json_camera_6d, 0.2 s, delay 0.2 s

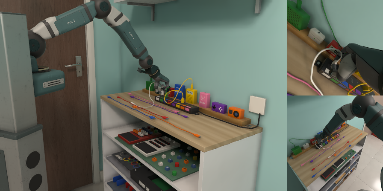R 109 -7 1426, 4 95 30, 86 -19 48, 5, tips 18 33 106, 19 59 108, 6 45 63. Base. Camera 376, 1 -97 -24
{"arm": {"position": [0.109, -0.007, 1.426], "rotation": [-0.516, -0.238, 0.823, 0.856, -0.186, 0.483], "gripper": 0.005, "thumb": [0.018, 0.033, 0.106], "index": [0.019, 0.059, 0.108], "middle": [0.006, 0.045, 0.063]}, "base": [0.000, 0.000, 0.000]}

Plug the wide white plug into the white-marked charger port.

{"arm": {"position": [0.111, -0.004, 1.425], "rotation": [-0.517, -0.240, 0.821, 0.855, -0.185, 0.484], "gripper": 0.000, "thumb": [0.018, 0.040, 0.103], "index": [0.020, 0.051, 0.104], "middle": [0.006, 0.045, 0.063]}, "base": [0.000, 0.000, 0.000]}
